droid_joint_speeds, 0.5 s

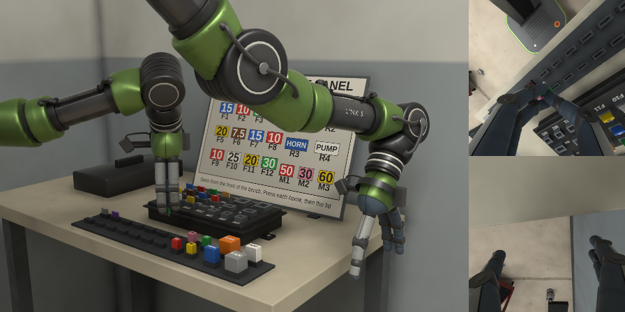R joints 18 38 40 -12 -116 -19, 568 -399 5, 0 0 -100, 100 0 0, 126, tips 0 -75 146, 12 74 147, -12 74 147. L joints -49 8 99 -35 -106 -96, 390 -73 80, -9 -8 -99, 71 70 -12, 0, tips 0 4 143, 12 -7 146, -12 1 144. Torso joints 753. Base. Camera -225 -773 376, 73 64 -22, 66 -75 -1

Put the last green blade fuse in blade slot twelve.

[0.00, -0.01, 0.03, 0.00, -0.01, 0.00, 0.00, 0.000, 0.000, 0.000, 0.000, 0.000, 0.000, 0.000, 0.000, 0.000, 0.36, 0.43, -0.63, 0.16, 0.11, -0.10, 1.00, 0.000, 0.001, 0.003, 0.000, 0.003, -0.001, 0.000, 0.000, 0.000, 0.000, 0.000, 0.000, 0.000]
